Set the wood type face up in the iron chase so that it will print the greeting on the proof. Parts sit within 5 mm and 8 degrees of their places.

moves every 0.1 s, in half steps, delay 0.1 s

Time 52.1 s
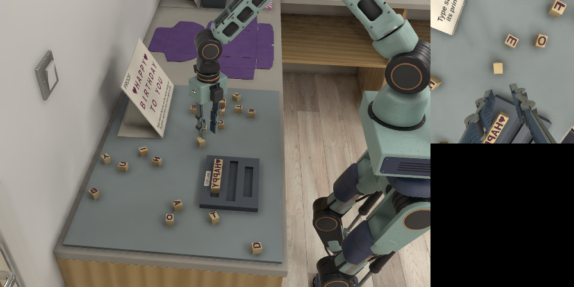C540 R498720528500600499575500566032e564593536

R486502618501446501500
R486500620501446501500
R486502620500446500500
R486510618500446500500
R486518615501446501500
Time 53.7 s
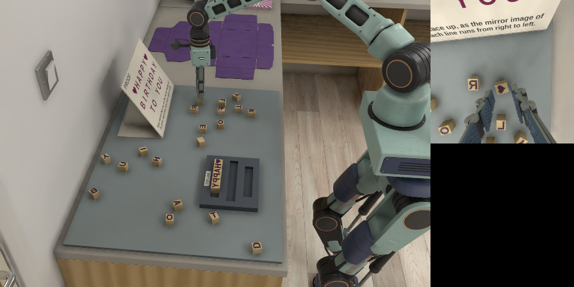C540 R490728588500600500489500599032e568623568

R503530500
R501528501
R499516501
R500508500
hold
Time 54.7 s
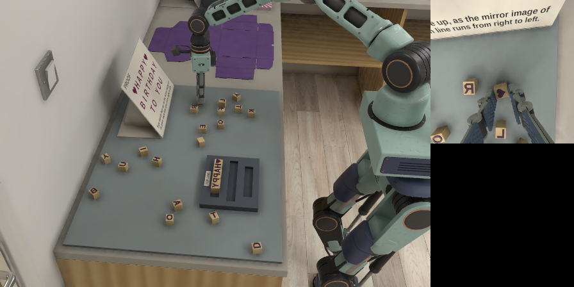C540 R490734589500600500489500599023e567626568

hold
hold
R500476500
R500452497500502500500
R501452487500508500500
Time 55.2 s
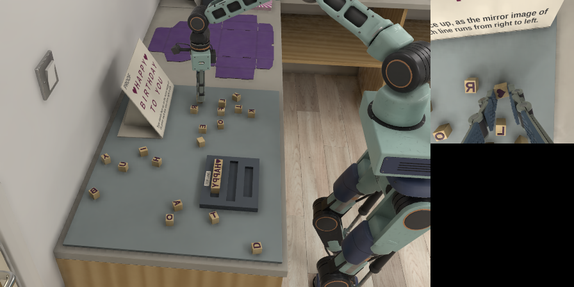C540 R490731589500600500489500599023e567625568

R504466470500516500500
R505460441500530500500e510446479
R508448412500544500500e510432467
R513462390499550499500
R514488380499552499500
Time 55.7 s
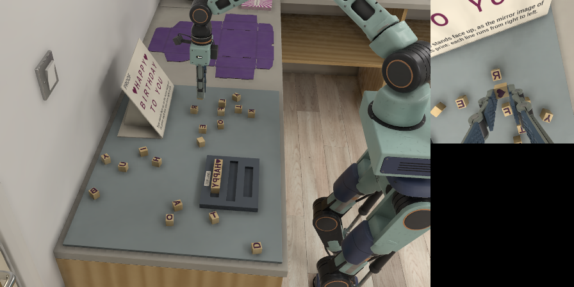C540 R492718573499600501517499599023e570610563

R513500373499554499500
R513500373497554500500
R513498373497556500500e487460436
R513498375499554501500e487466434
R514500377500554500500e485470429
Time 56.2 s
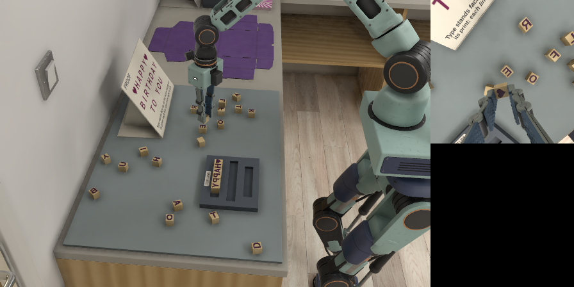C540 R496718538499600500564500577023e567596545

R514500374499554499500
R514500374497554500500
R514500374497554500500
R514502371499554501500
R513508375499552501500e488494421
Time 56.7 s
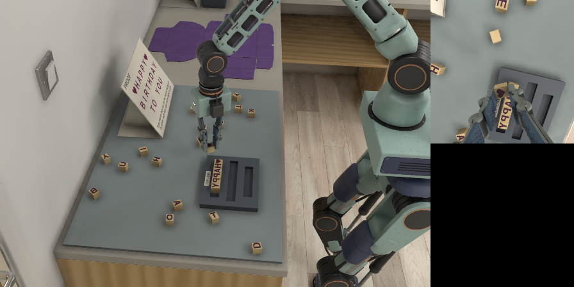C540 R501718503499600500593501536023e563589524

R514524380499552499500e481506425
R512534394499550499500e477516427
R508530421499538501500e484514442
R505520452499522501500e493508465
R504514479499510501500e494508486
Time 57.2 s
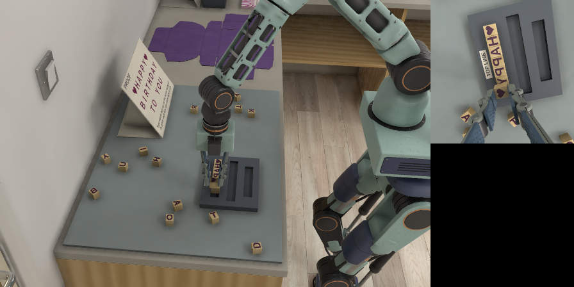C540 R504725476499600500600501494023e558590503

R500510494
R500504500
R500502503
hold
hold
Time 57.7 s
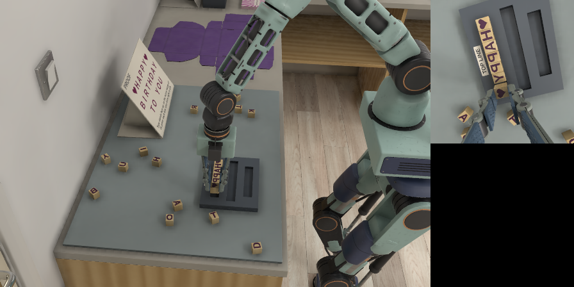C540 R504727475499600500600501491023e557592501

R500510500
R500518500
R500520500
R500518500
R499516499
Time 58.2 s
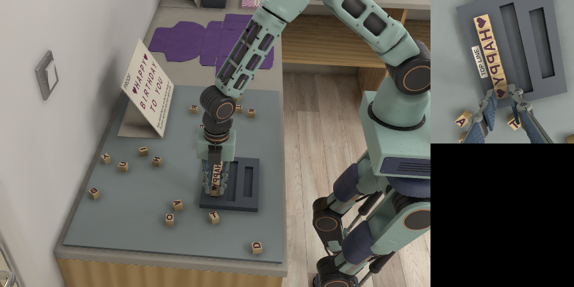C540 R504730475499600500600501491023e556593501

R499514499
R500508500
hold
hold
R501502501500500500510
R501502501500500500509
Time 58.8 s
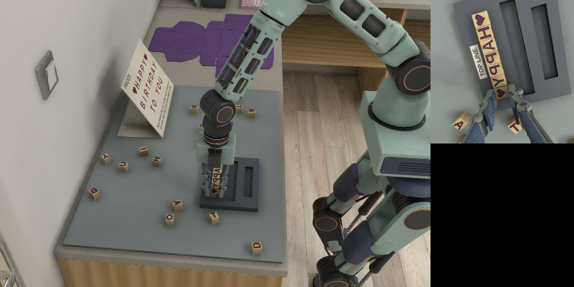C540 R504732474499600500600501491023e555595500

hold
hold
hold
hold
R499480499
R497460500
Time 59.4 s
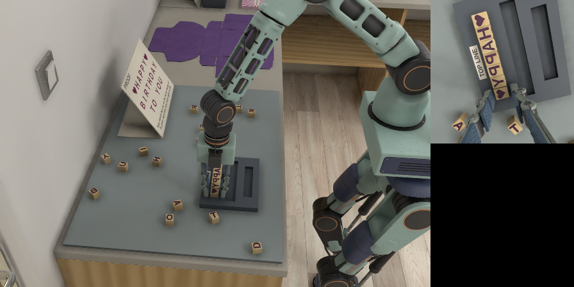C540 R504732475499600500600501491032e555595500

R489460503499504501500
R473472502496508504500
R443472503493514510500
R415468507489520514500
R398478510487524516500
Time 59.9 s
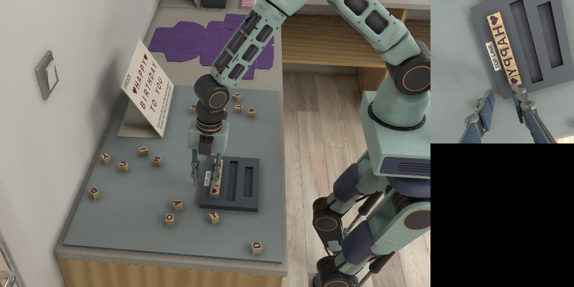C540 R495722475493600496598506483032e558591502

R390494510486524517500e471536522
R386502508486524517500e466544526
R384502510483524517500
R384502510483526517500
R386502508482524516500
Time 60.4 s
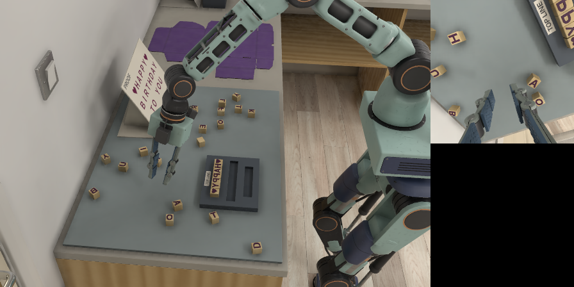C540 R464721478477596486590515459032e550601508

R386504508480524517500
R387508510480524517500
R391520508479522516500
R401532507480520514500
R428532505486516511500
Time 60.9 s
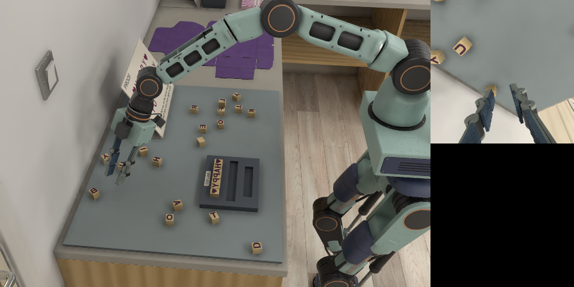C540 R434724480462589476577516438032e540622511

R458520500492510509500
R480508500
hold
hold
R499500499499500501500
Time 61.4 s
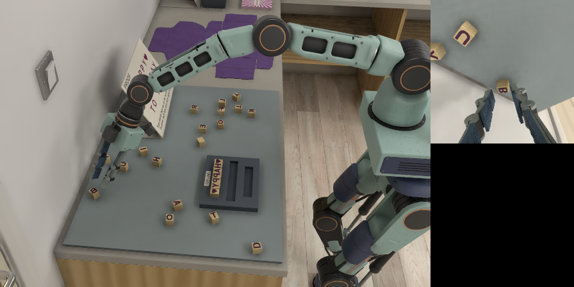C540 R425727480456586473572516432032e536634511

R499500499
hold
hold
hold
R490524493
R480546486
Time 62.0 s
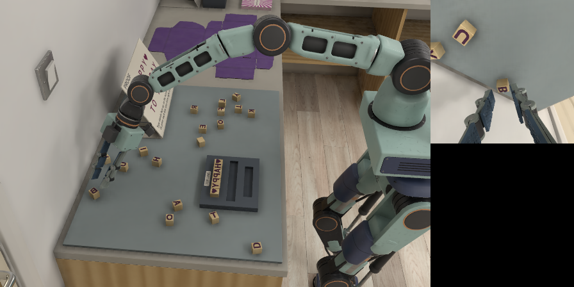C540 R425728480456585473572516432032e537634511

R481546487
R489522494
R496506499
hold
hold
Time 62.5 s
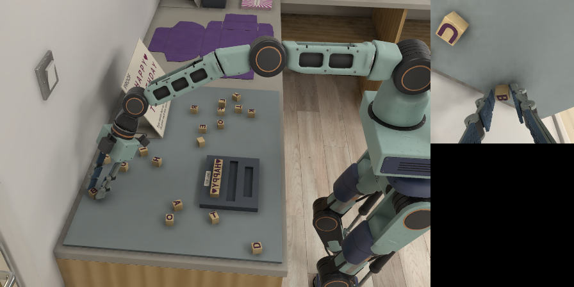C540 R422735478456586473572515432032e535647507

R500500500500502500482
hold
hold
hold
hold
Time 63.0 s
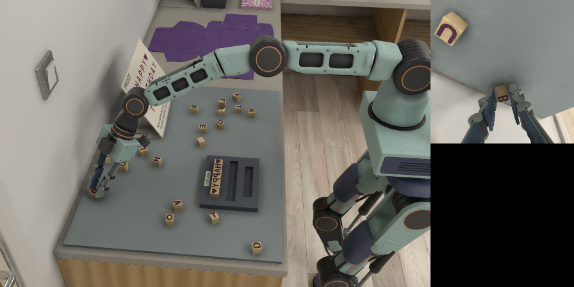C540 R422735478456586473571515432023e535646507

hold
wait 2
R500474500
R500450500
R511450503500496500500
R526468505501494499500e509448528
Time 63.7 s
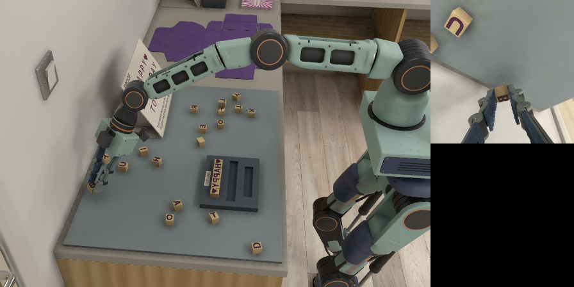C540 R422728478455585473571516432023e535642507

R545464511501488499500e517426542
R568452516500484497500e529406553
R589464520500480497500
R601488520500478497500
R603502520500480497500
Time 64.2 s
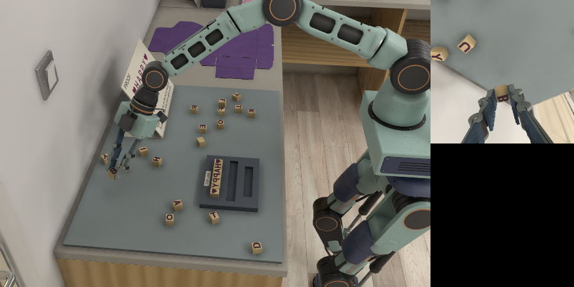C540 R440719482460586468580516442023e542620519

R603504523500480497500
R603516523499478499500
R598528520497478497500
R595536520497480497500e533502569
R588536519499482499500e530508563
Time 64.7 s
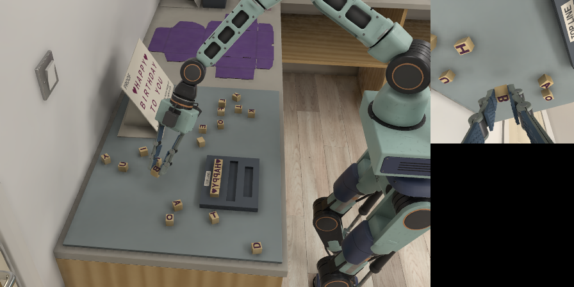C540 R467723488467586461589516458023e553607537

R565528513499486499500
R538520507499490499500
R517528503
R504536501
R500534500
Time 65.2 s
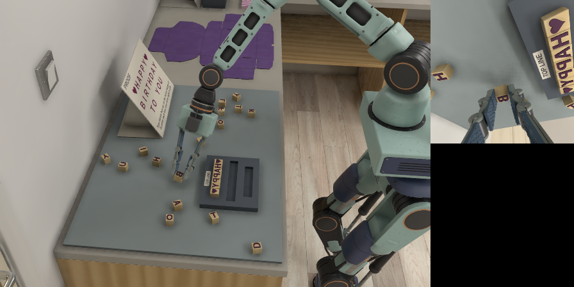C540 R480731491471586457593515467023e558610548

R501522501
R500510500
R500504500
hold
hold
R500502500500500500512
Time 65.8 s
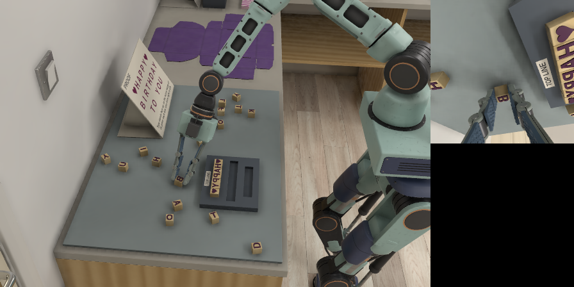C540 R480735491470585457593515467023e556613548

hold
hold
hold
hold
hold
R500472500
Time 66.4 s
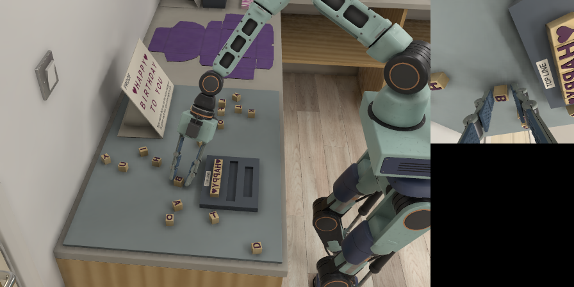C540 R480735491470585457593515467035e556613548

R500448500501500499497
R499460499506500497500
R499488496510500493500
R497500494517502486500
R496500493527502479500
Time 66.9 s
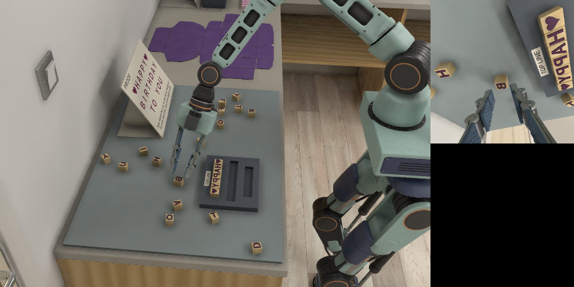C540 R480728490473588461593514467032e557606543

R494498489531502477500
R494500489534504477500
R496500493534504477500e472508400
R494500492532502478500e474522415
R494502494524502484500e480522438
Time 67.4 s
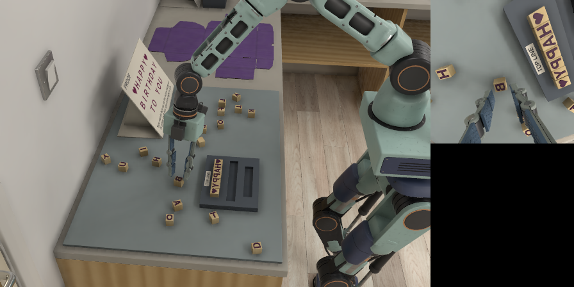C540 R479728488492599487594503467032e550603515

R499502496515502490500e488516463
hold
R500502500503500500500
R500500500
hold
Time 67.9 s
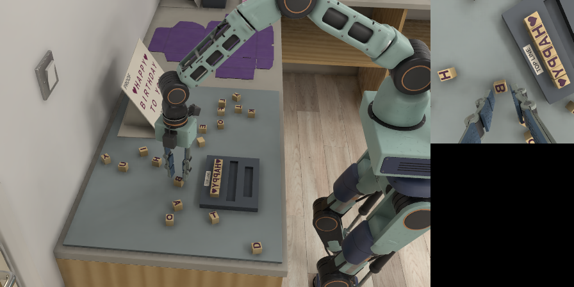C540 R478728487500600500594500466032e546607506

hold
hold
R499516501
R496530504500502500500
R496530504
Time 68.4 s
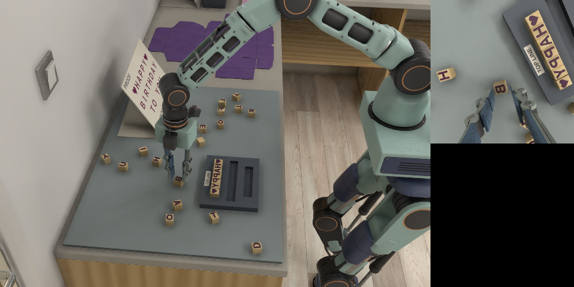C540 R478731488500600500594500466032e546607506

R499518501
R500508500
R500502500
hold
R500500500500500500482
hold
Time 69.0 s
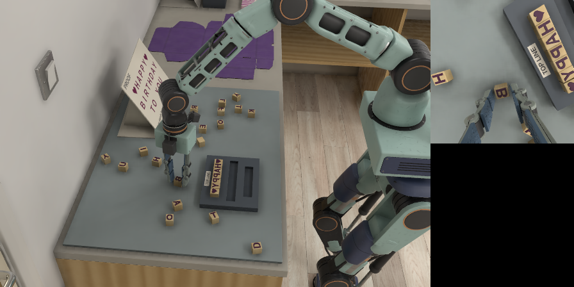C540 R478734488500600500594500465032e545610506

hold
hold
hold
hold
R500476500
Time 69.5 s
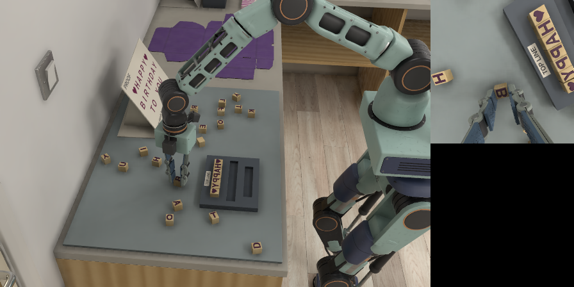C540 R478734488500600500594500465023e544610506

R503452500
R513454504500498500500
R527468512500494500500
R554466525499488499500
R581460535500484497500
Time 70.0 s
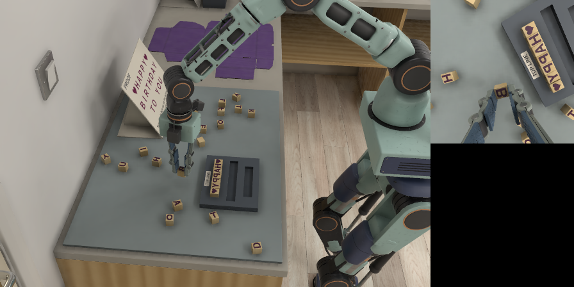C540 R482725490499600500595501469023e549603507

R601472543500482497500e558432538
R608496547500480497500
R609516548500480497500
R599524541500482497500
R571524530500486497500
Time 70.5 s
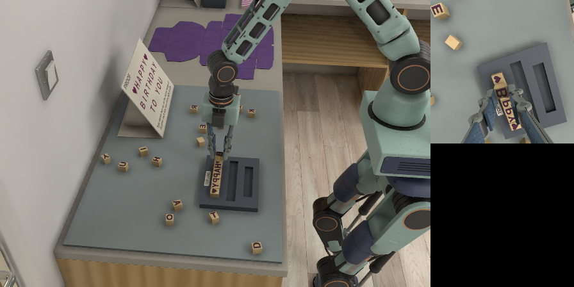C540 R510722502500600500599500486023e564586515

R543518519500492497500
R518514510
R504510501
R499506499
hold
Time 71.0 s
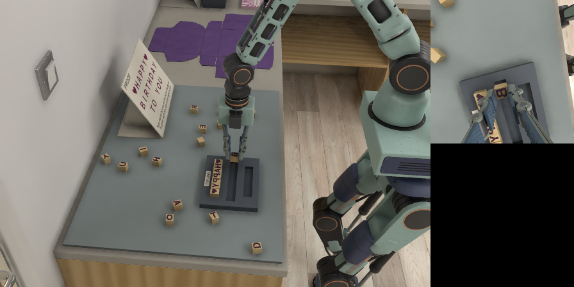C540 R518726506501600500600499491023e566584518

R500500500
hold
R500502500
R500510503
R500518503
R500520503
R500516503
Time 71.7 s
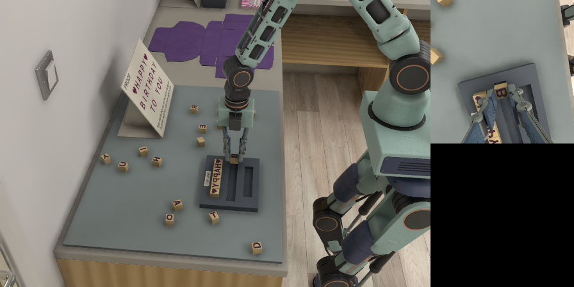C540 R518728506501600500600499491023e565585518

R500516503
R500514503
R500508503
hold
hold
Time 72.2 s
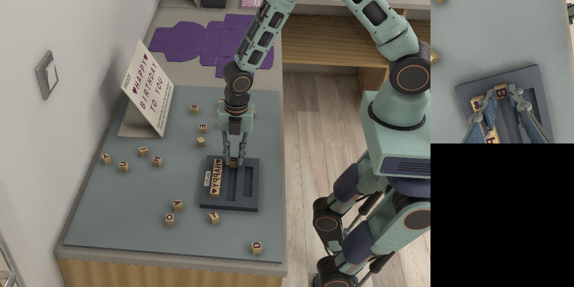C540 R518732506501600500600499491023e562588518

R501502501500500500510
R501502501500500500509
hold
R500500500
hold
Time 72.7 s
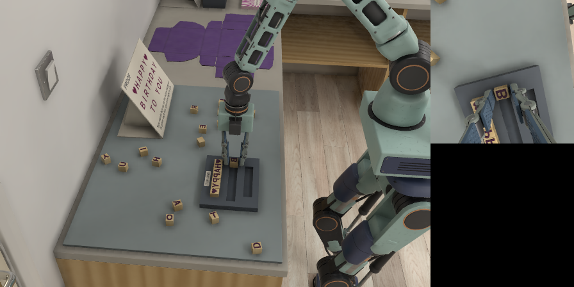C540 R518732507501600500600499491032e562588518

hold
R500480500
R497460500
R489462503500496500500e520484511
R472472506500492500500e507498515
R438474512501486501500e493512516
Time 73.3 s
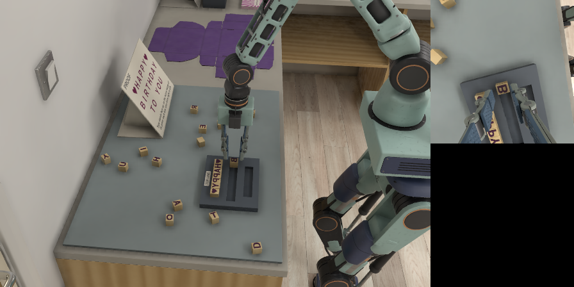C540 R517726507500600500600500493032e566585519

R411472516501482501500
R391482522501478501500
R384496524500476503500
R380502522501476504500
R380502522501476504500
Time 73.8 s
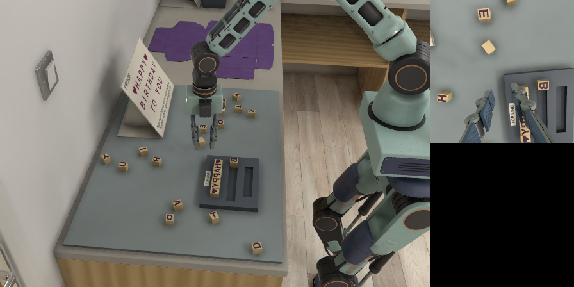C540 R493721511499600500599500510032e559594523

R380506522501476504500e445584508
R383512522503476506500e445594502
R388524520503478506500e446608492
R400534517504480504500
R425532514503484503500
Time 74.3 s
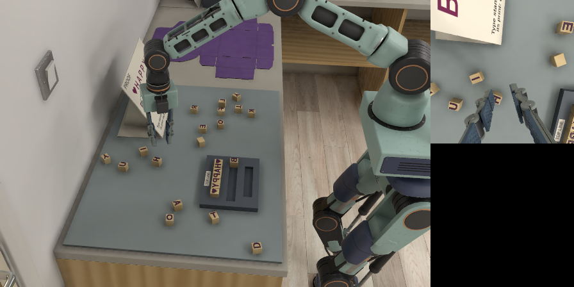C540 R461723517497600501595502532032e543619524

R452522509501488504500
R477510503
hold
R497500500
hold
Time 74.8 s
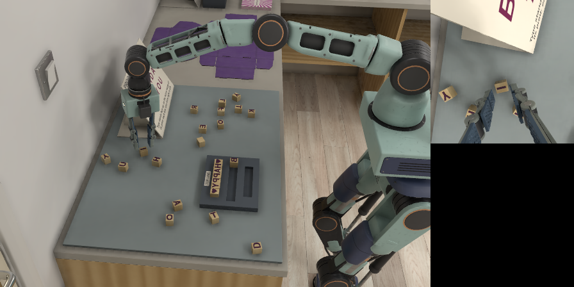C540 R449728519496600501591503541032e537637520

R499502501
R500516500
R500530500500502500500
R500528500
R497518500
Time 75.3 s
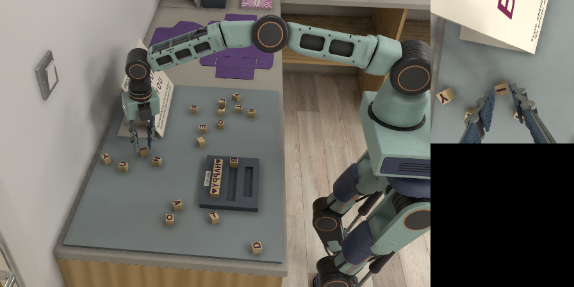C540 R449731519495600502592504540032e537639520

R500510500
hold
R500500500
R500498500500500500482
hold
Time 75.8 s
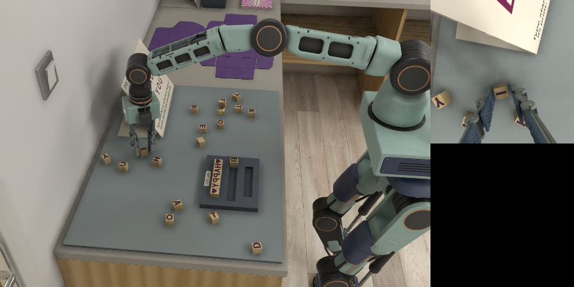C540 R449734520495600502592504540032e537640520

R500500500
hold
hold
hold
R499476499
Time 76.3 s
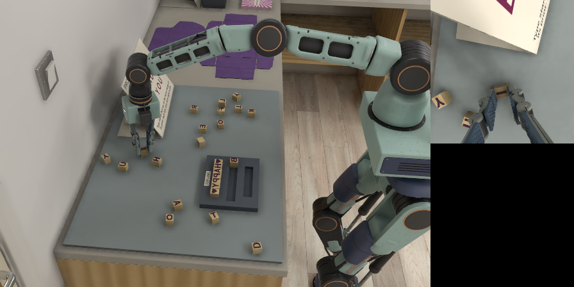C540 R449734520495600502592504540023e537640520

R501452499
R511452497500504500500
R527468493500508500500
R552464487500512500500
R576454479500516500500
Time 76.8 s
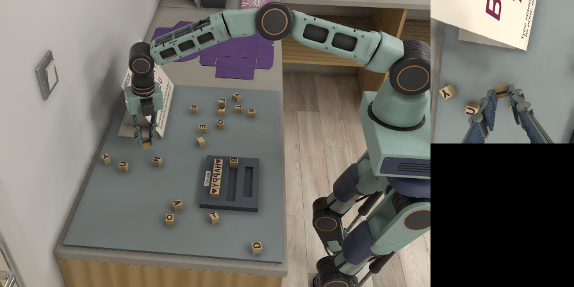C540 R453725518495600502593504536023e539629521

R597464472499520499500e554386514
R614486466497524497500e558396506
R620498466497524497500e557410494
R621500465499522499500e555420484
R620502463499522499500e554430477
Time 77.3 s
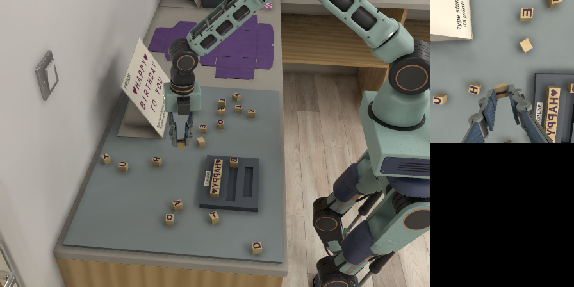C540 R482718510494600503599506516023e554599522

R620506463500524497500e551440471
R617518466500524497500
R607532468499520499500
R582532477499516499500
R551520485500510497500
